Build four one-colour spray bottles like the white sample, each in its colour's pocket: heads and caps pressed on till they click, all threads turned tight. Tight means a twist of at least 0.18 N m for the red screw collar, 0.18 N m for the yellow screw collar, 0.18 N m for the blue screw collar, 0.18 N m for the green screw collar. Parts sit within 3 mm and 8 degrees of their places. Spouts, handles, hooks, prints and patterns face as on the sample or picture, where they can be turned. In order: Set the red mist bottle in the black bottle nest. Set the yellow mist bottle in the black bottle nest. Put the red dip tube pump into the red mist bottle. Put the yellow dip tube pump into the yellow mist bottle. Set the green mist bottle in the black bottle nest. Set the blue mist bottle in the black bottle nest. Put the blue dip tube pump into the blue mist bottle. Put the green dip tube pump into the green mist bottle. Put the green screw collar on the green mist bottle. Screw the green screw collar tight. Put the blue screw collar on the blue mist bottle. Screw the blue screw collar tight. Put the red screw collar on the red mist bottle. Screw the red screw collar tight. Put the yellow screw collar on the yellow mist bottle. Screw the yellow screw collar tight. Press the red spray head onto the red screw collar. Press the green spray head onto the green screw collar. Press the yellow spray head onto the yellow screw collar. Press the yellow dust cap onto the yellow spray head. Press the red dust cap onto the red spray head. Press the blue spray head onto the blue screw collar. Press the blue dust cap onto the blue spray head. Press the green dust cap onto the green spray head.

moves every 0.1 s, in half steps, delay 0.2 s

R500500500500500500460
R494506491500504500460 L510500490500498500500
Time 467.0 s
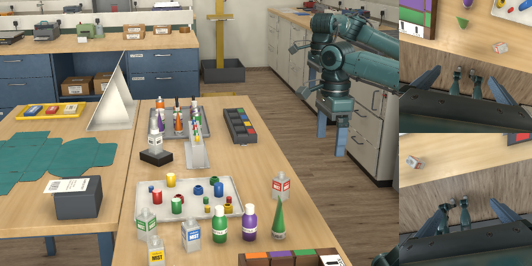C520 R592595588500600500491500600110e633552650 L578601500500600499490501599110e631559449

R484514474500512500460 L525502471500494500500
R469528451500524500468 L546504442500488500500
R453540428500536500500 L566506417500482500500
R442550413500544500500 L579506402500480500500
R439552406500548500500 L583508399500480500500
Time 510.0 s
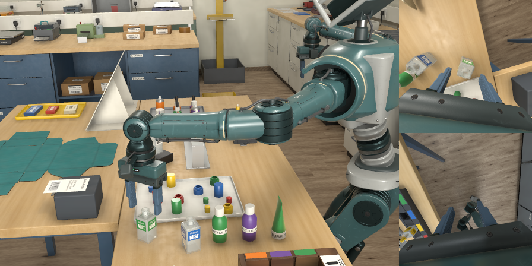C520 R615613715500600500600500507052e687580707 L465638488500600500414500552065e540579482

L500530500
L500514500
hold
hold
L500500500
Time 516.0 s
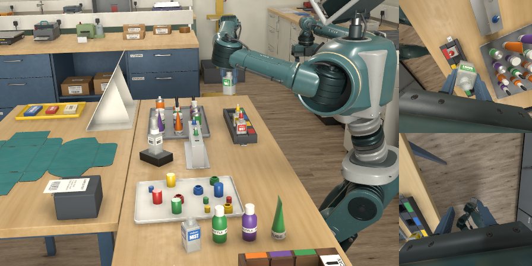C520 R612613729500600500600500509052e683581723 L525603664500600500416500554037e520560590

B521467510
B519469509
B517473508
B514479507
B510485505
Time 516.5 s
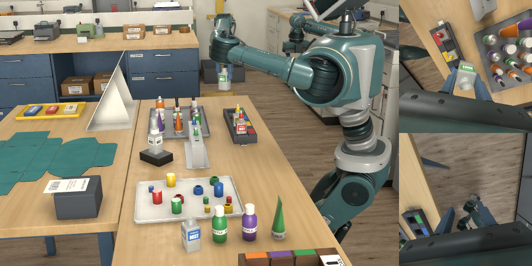C520 R606613750500600500599500513052e677581746 L522603681500600500414500550037e520560607

B505492502
hold
hold
hold
hold
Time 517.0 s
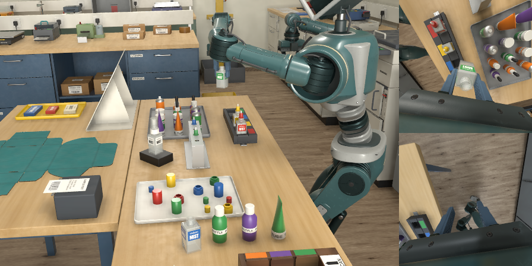C520 R603613758500600500599500515052e674581755 L520603687500600500413500549037e519560613

hold
hold
hold
L505512513500492500500
L512528528500482500500
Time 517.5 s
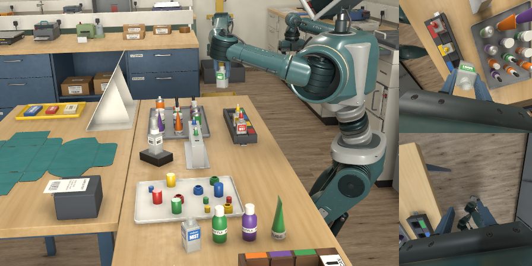C520 R603613757500600500599500515052e674581755 L520603687500600500413500549037e519560613

L521550549500470500500
L527566566500460500500
L532576576499454502500
L534578577500452503500
L533578575502454501500
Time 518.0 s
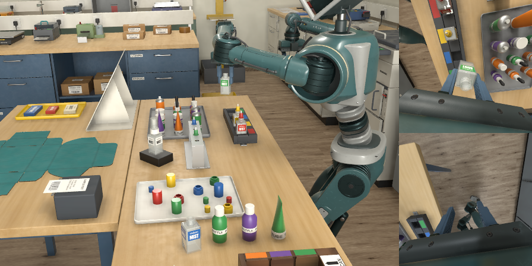C520 R603613758500600500599500514052e674581755 L525617701500600499403500522037e525566626

L527574566502460501500
L518564544500474500500
L508550523502486501500
L501526506
L500510500
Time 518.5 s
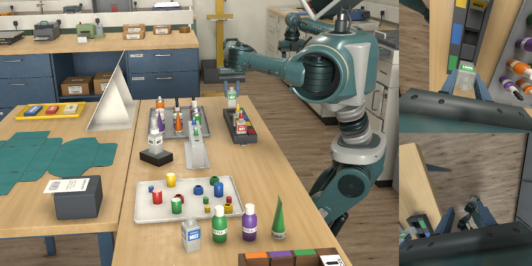C520 R603613758500600500599500515052e674581755 L531633714499600499400499494037e535575639

hold
hold
hold
L500498500
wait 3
L502512501
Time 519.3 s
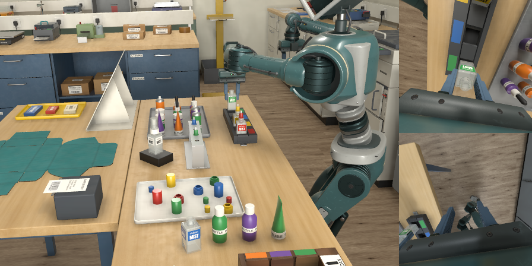C520 R603613758500600500599500514052e674581755 L531635715499600500400499493037e535577640

L503524502
L502536501
L499536502
L500532500
L500524500
hold
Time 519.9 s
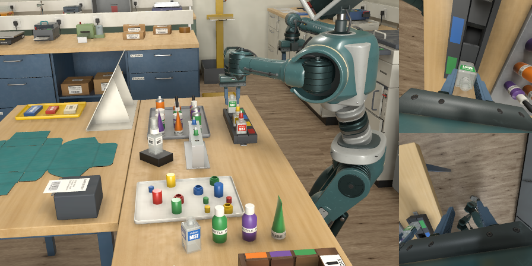C520 R603613758500600500599500514052e674581755 L531642715499600500400499493037e536580640

L500504500
hold
hold
L500502500498500499514
hold
hold
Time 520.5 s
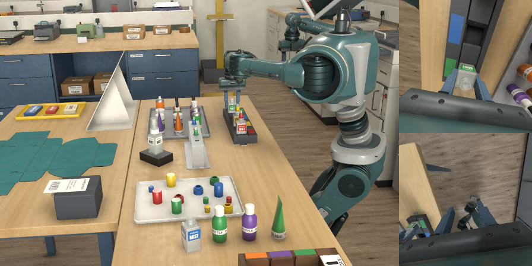C520 R603613758500600500599500515052e674581755 L531645715498600500400498493037e536582641

hold
L500486500
L500462500
L500434497
L499412492500498500500
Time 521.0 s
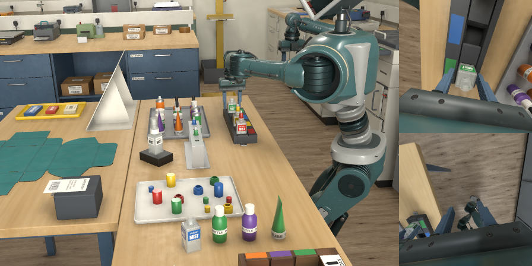C520 R603613758500600500599500514052e674581755 L531644715499600499400499493051e536581641

L491412467500492500513
L487434428500484500500
L480464393500476500500
L477486376500472500500
L478496372500470500500
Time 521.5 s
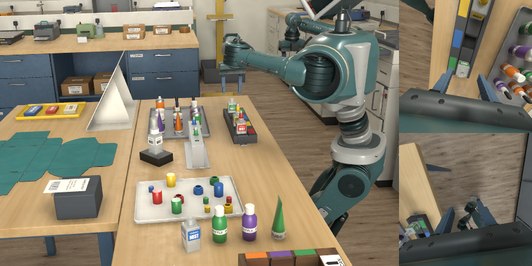C520 R603613758500600500599500514052e675581755 L530624705498600500401498485064e525569627

L478500372498470499500
L479500370498470499500
L477502369498470499500
L477502369498470499500
L477500369498470499500
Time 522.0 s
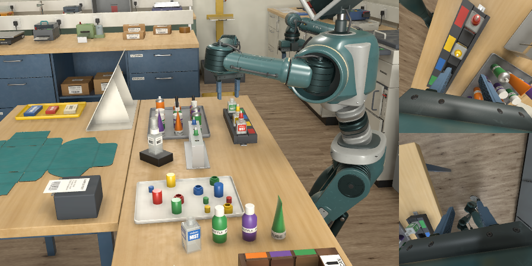C520 R603613758500600500599500515052e675581755 L525623675498600500408499462064e514567601

L479500370498470499500
L477502369498470499500e518502366
L477502369498470499500e531504365
L477500369498470499500e543510369
L479500370498470499500e555514373
